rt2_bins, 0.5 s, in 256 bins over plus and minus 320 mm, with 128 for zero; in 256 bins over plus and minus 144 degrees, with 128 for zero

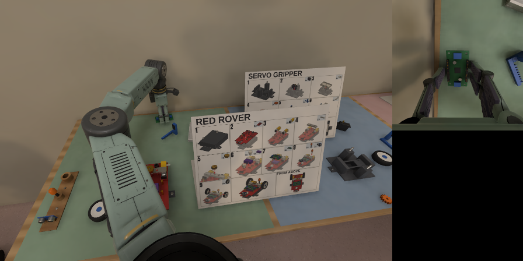R 912 58 22, 5 1 -100, -99 -13 -5, 56. Base. Head -8 45. Camera 237 -11 573, 70 -10 -71, -14 -99 0

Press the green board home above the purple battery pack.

0 128 128 128 128 128 128 184 128 128 128 128 128
